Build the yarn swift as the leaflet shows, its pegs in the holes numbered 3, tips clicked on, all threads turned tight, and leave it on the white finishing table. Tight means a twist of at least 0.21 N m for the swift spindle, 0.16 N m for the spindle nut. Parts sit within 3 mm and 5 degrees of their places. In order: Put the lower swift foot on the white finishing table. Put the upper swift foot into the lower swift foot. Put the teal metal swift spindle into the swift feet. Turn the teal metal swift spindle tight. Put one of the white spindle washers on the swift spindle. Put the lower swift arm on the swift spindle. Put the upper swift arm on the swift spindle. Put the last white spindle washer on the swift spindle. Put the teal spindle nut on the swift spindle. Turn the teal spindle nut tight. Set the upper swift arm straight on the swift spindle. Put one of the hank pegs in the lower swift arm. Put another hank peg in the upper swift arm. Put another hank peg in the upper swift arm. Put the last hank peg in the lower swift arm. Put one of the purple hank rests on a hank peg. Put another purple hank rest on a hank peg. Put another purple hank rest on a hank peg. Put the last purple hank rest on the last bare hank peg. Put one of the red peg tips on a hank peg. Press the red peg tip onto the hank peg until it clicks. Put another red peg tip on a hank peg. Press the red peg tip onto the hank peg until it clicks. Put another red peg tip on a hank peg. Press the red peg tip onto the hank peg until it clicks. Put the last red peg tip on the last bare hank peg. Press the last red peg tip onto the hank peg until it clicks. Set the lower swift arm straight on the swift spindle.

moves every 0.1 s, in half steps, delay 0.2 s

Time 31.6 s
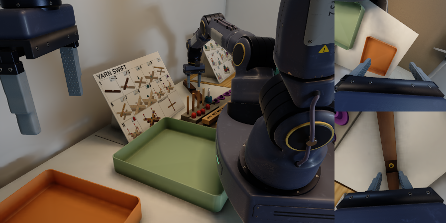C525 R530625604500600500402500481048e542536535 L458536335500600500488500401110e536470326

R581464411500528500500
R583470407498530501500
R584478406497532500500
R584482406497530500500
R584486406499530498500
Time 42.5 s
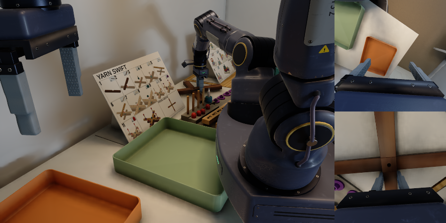C525 R537631602502600500477500597036e536535533 L458536334500600500488500401110e535470326

R503496498
R503498500
hold
hold
R499498498
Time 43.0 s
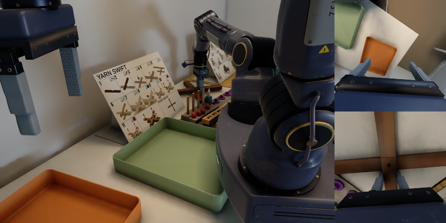C525 R537631602501600500477500597036e536535533 L458536334500600500488500401110e535470326

R500498497
hold
hold
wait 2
R502506499
R502512499
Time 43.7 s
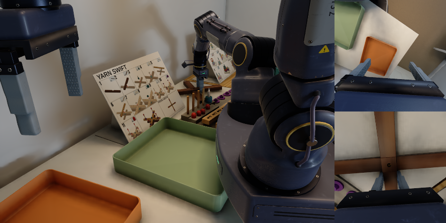C525 R537632602502600500477500597036e536535533 L458536334500600500488500401110e535470326

hold
R503502498
hold
hold
R502500496499500498512
hold
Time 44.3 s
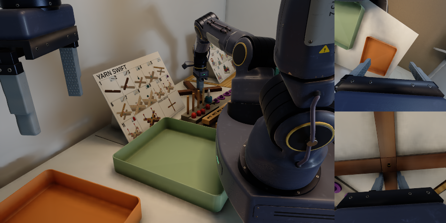C525 R537633602501600500478500597036e536536534 L458536334500600500488500401110e535470326

hold
hold
hold
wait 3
R502476499
R502452496501494502500
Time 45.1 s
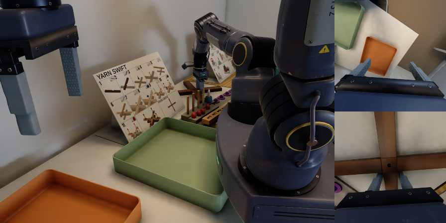C525 R537634602501600500478501597048e536537534 L458536334500600500488500401110e535470326

R502432486501472502500
R502428473500450500500
R503436465500438500500
R504448462500432500500
R505458461500428500500
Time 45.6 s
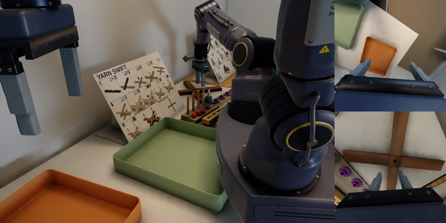C525 R537619598501600501449500586048e536520530 L458536334500600500488500401110e535470326

R505466461500428500500
R505470461500430500500
R504472462498430501500
R504472462498428501500
R507476462500428500500
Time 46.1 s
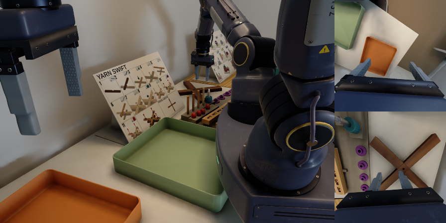C525 R538610588500600501407500538048e540505524 L458536334500600500488500401110e535470326

R505478461500428500500
R505480461499430498500
R505480461499430498500
R504482462500428500500
R507484462500428500500
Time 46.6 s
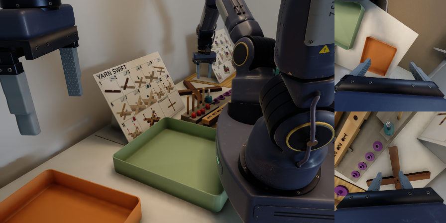C525 R539605579500600501402500480048e545497519 L458536334500600500488500401110e535470326

R507486462500428500500
R505486461500428500500
R505488461500430500500
R504490462500430500500
R505492461500428500500
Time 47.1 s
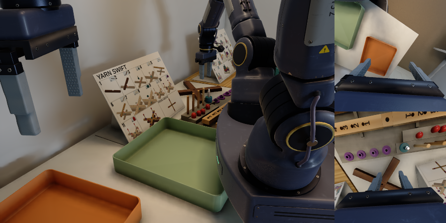C525 R540602569499600501435500424048e551489514 L458536334500600500488500401110e535470326

R504496462500428500500
R507498462499430498500
R507500462499430498500
R507504462500428500500
R505510464500430500500
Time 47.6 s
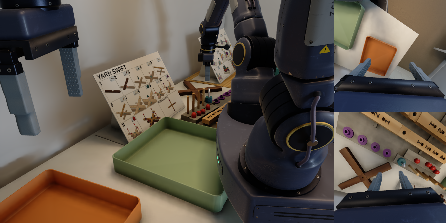C525 R541601559500600500495500400048e556484509 L458536334500600500488500401110e535470326

R505516464500430500500
R505526464500434500500
R506536468500442500500
R502542476500458500500
R502542486498474501500
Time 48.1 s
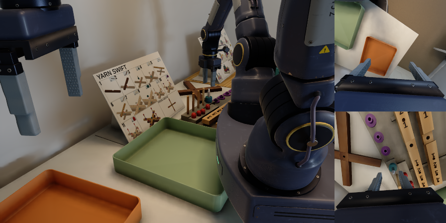C525 R542606550500600500554500416048e559483508 L458536334500600500488500401110e535470326

R501524494
R503508498500498500500
hold
hold
hold
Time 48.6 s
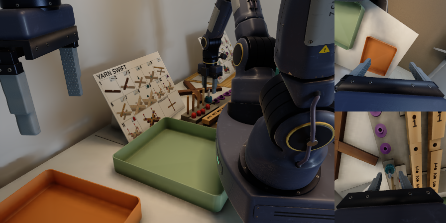C525 R542613548500600500567500426048e559486512 L458536334500600500488500401110e535470326

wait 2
R500514500
R501530502
R501542502
R501540502
R499534498
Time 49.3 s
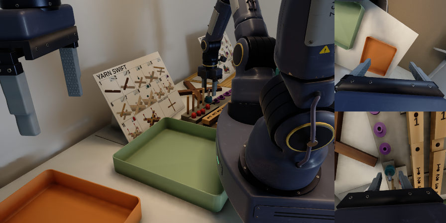C525 R542617548500600500567500426048e558489514 L458536334500600500488500401110e535470326

R500526497
R502512499
hold
hold
R502500499501500502460
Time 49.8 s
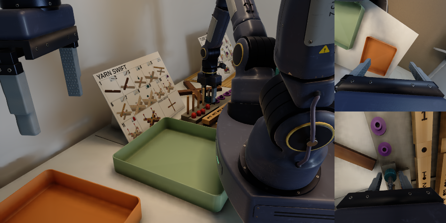C525 R542624548500600500567500426048e556494519 L458536334500600500488500401110e535470326

R502500499500500500460
R503498498500500500460
R502498499
hold
R502498499500500500462
hold
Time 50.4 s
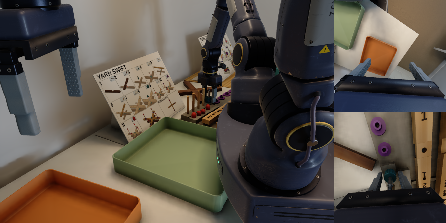C525 R542624548500600500567500426038e557494519 L458536334500600500488500401110e535470326

hold
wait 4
R502480499
R501460502500498500500
R496442518500494500500
R489434541500490500500
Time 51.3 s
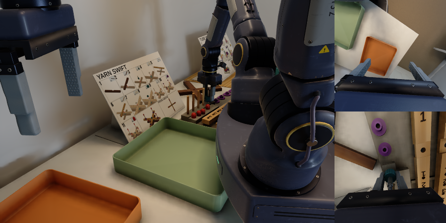C525 R542622548500600500567500426031e557493518 L458536334500600500488500401110e535470326

R480442573500484500500
R475462597500480500500
R471484607500478500500
R469496611501476502500
R469512609501476502500
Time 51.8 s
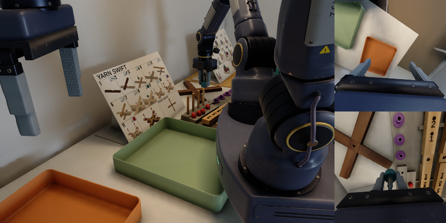C525 R537609565500600499576500436031e559491516 L458536334500600500488500401110e535470326

R472524602503478500500
R477534585503482500500
R482540566503486500500
R490540540501490502500
R494532519
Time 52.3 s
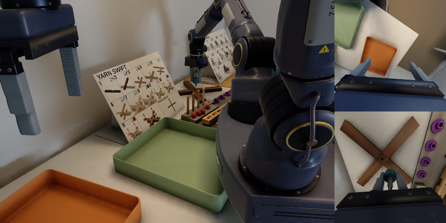C525 R530615591500600499587500451031e555511530 L458536334500600500488500401110e535470326

R499518506
hold
R502498499
hold
hold
hold
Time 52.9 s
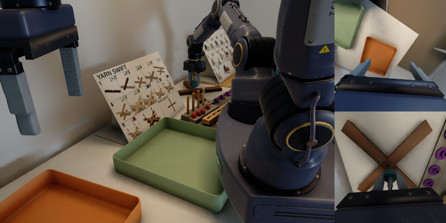C525 R528621596499600500589500454031e553521534 L458536334500600500488500401110e535470326

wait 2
R503498510500498500500
R503500523
R501504522
R501506514
R501506504
